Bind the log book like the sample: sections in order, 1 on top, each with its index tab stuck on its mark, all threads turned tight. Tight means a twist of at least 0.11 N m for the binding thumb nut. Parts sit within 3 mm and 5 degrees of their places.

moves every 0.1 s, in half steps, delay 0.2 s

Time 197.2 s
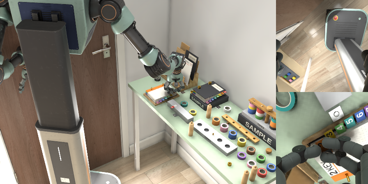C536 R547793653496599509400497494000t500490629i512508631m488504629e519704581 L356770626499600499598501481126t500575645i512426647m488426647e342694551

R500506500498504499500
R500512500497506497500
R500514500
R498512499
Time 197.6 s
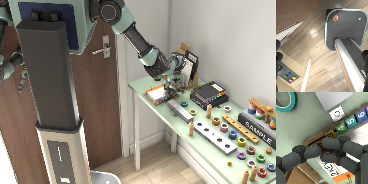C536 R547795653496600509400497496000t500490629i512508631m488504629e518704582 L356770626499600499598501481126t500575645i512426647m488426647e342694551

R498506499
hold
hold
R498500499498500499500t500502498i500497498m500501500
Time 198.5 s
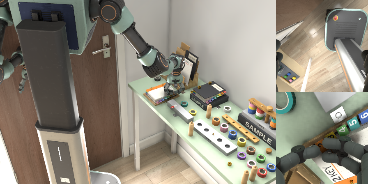C536 R547797653497600507400498497006t500487629i512511630m488509629e517706584 L356770626499600499598501481126t500575645i512426647m488426647e342694551

Rt500498499m500515501
Ri500505500m500513501
Ri500505501
Ri500505501m500506502
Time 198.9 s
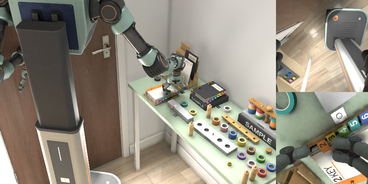C536 R547797653497600507400498497033t500474629i512522630m488525629e517705584 L356770626499600499598501481126t500575645i512426647m488426647e342694551

R496492501i500505501m500503502
R496480501i500505501m500501502
R498470501i500503501m500498502
R498468501i500499500m500494500
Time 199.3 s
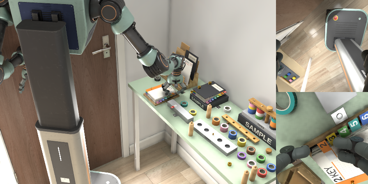C536 R547796653497600507400497497037t500474629i512525630m488532630e517705583 L356770626499600499598501481126t500575645i512426647m488426647e342694551

R498474499i500498500m500494500
Rm500495499
hold
Ri500499500
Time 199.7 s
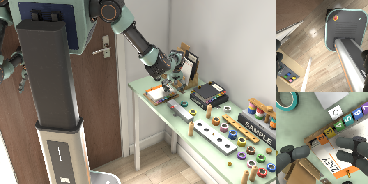C536 R547791653498600507400498497036t500474629i512527631m488528631e519703581 L356770626499600499598501481126t500575645i512426647m488426647e342694551

hold
R500494500502502499500t500492502i500509503m500509503
R501488502509506496500t500488509i500518515m500518515
R502478507517512492500t500477516i500523515m500523515
R501470511525518486500t500472514i500523511m500523511
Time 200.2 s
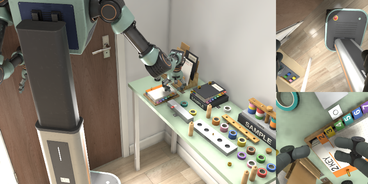C536 R547790653498600508400498498036t500473630i512527631m488527631e520703580 L356770626499600499598501481126t500575645i512426647m488426647e342694551

R500462515529522483500t500470508i500525504m500525504
R500460516532522482500
R500460516532522482500
R502462517531522484500
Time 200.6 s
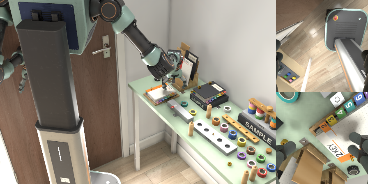C536 R548784656508597524401506510094t500443646i512555647m488555646e522699571 L356770626499600499598501481126t500575645i512426647m488426647e342694551

R501462519531524484500
R501462519532524482500m500501500
R499462518532524482500
R499462518534524482500t500499500
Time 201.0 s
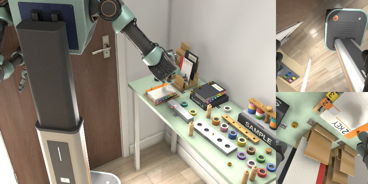C536 R549776660526587542405514529116t500433646i512566647m488566647e523695563 L356770626499600499598501481126t500575645i512426647m488426647e342694551

R501462519534522482500
R501462519532522482500
R501462519532524482500
R503462519532524480500
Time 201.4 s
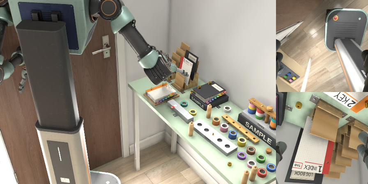C536 R550768664545570555414517548118t500432646i512566647m488567647e517698558 L356770626499600499598501481126t500575645i512426647m488426647e342694551

R503462519532524480500
R503464519532524482500
R502464521532524482500
R502462521532524480500
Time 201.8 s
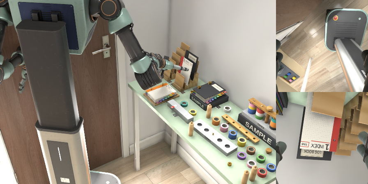C536 R551760668563550560426514566118t500432646i512566647m488567647e506705559 L356770626499600499598501481126t500575645i512426647m488426647e342694551

R506468524532522482500
R515478529530522481500
R528500533525518486500
R542528536515510492500
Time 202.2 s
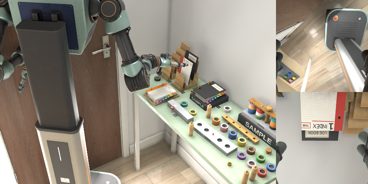C536 R552752673578527557440505580118t500432646i512566647m488567647e495713565 L356770626499600499598501481126t500575645i512426647m488426647e342694551

R549544534507504496500
R547548527
R536540520
R524526513
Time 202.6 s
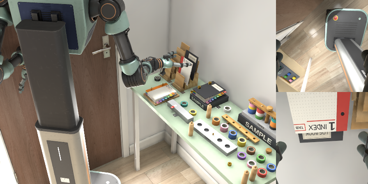C536 R560756680584514552447499585118t500432646i512566647m488567647e493717579 L356770626499600499598501481126t500575645i512426647m488426647e342694551

R511514507
hold
hold
R501498498
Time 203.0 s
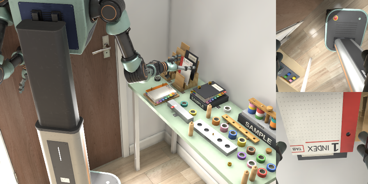C536 R566763684584514552448499585118t500432646i512566647m488567647e494717587 L356770626499600499598501481126t500575645i512426647m488426647e342694551

hold
Rt500509500i500493500m500492500
R499498498498500499500t500512500i500489500m500488500
Rt500511500i500489500m500488500
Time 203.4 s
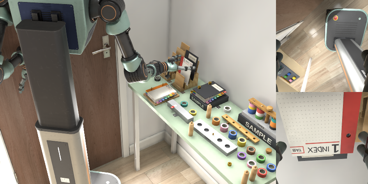C536 R566763684584514552448499585118t500432646i512566647m488567647e495717587 L356770626499600499598501481126t500575645i512426647m488426647e342694551

Rt500499500i500501500m500501500
Rt500503502i500499501m500499501
Rt500510502i500495501m500495501
Rt500514501i500489501m500489501
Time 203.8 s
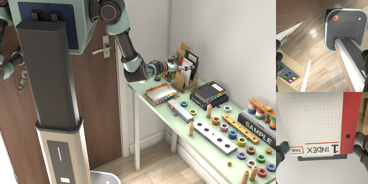C536 R566763683584514552448500585102t500439645i512559647m488559647e495717587 L356770626499600499598501481126t500575645i512426647m488426647e342694551

Rt500513501i500489501m500489501
Rt500513500i500489501m500488501
hold
R500486500
R500466500
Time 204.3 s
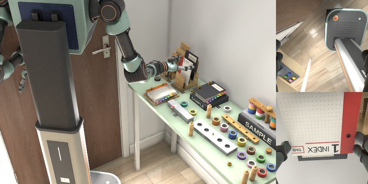C536 R566763683584514552448500585100t500441646i512558647m488558647e495717587 L356770626499600499598501481126t500575645i512426647m488426647e342694551

R504440501
R507414504
R504412501496500507500
R491428494488500520500
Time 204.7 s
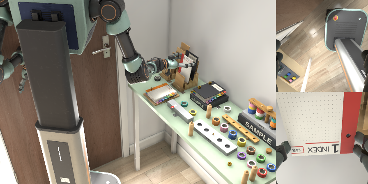C536 R567756684584514552448500585100t500441646i512558647m488558647e496716584 L356770626499600499598501481126t500575645i512426647m488426647e342694551

R478450488481500530500
R471468484477500537500
R466484480474500541500
R466514478472500542500
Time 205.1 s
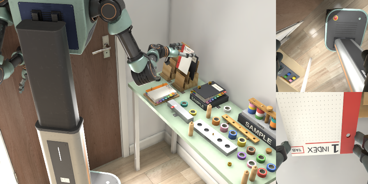C536 R566742683582529550448500585100t500441646i512558647m488558647e505712576 L356770626499600499598501481126t500575645i512426647m488426647e342694551

R467538477473500545500
R469552477475500545500
R469560477473500545500
R467564477473500545500
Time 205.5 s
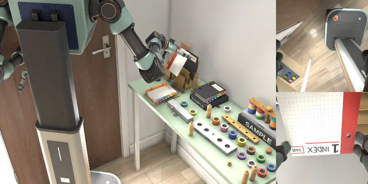C536 R558745678568561542447500585100t500441646i512558647m488558647e514706574 L356770626499600499598501481126t500575645i512426647m488426647e342694551

R467562477474500543500
R469562477474500543500
R471562478474502543500
R471562478476502543500
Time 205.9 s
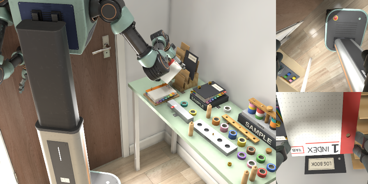C536 R551759673544585528447500585100t500441646i512558647m488558647e517704578 L356770626499600499598501481126t500575645i512426647m488426647e342694551

R469564475475500545500
R471566478477500539500
R476566483481500532500
R484560489488500520500
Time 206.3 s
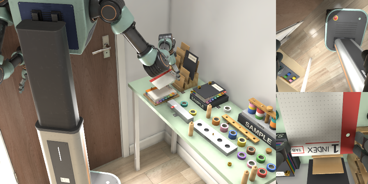C536 R545773667515598510448499585100t500441646i512558647m488558647e517705585 L356770626499600499598501481126t500575645i512426647m488426647e342694551

R493544496
R497524497
hold
hold
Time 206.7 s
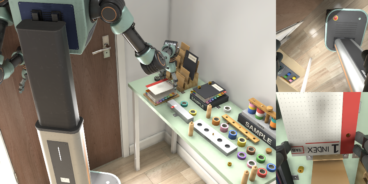C536 R541786665499600501448499585100t500441646i512558647m488558647e514708592 L356770627499600499598501481126t500575645i512426647m488426647e342694551

hold
R503502505499500502500
R504506509
R502510509
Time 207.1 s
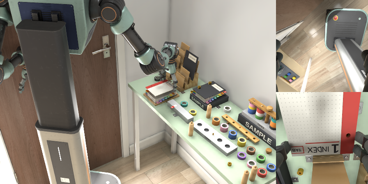C536 R541787665500600501448499586100t500441646i512558647m488558647e513708592 L356770626499600499598501481126t500575645i512426647m488426647e342694551

R499512504
R500512500
R500510500501500498500
R498508499504500495500
